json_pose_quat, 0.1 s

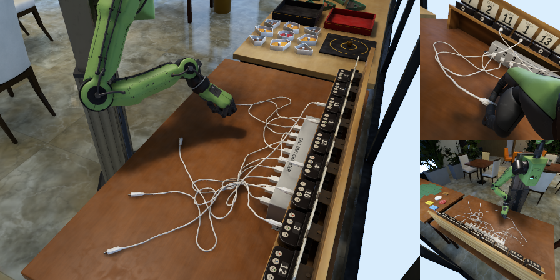R 340 -275 844, 14 11 -98, 87 -49 6, 0, tips 17 36 105, 19 56 107, 6 45 63, -10 43 56. Base. Camera 166 -1197 1536, 10 75 -65, 99 -13 1
{"arm": {"position": [0.340, -0.275, 0.844], "rotation": [0.014, -0.859, -0.504, -0.087], "gripper": 0.000, "thumb": [0.017, 0.036, 0.105], "index": [0.019, 0.056, 0.107], "middle": [0.006, 0.045, 0.063], "ring": [-0.010, 0.043, 0.056]}, "base": [0.000, 0.000, 0.000]}

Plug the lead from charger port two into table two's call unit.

{"arm": {"position": [0.342, -0.273, 0.872], "rotation": [-0.014, -0.837, -0.540, -0.084], "thumb": [0.020, 0.053, 0.095], "index": [0.022, 0.040, 0.097]}}
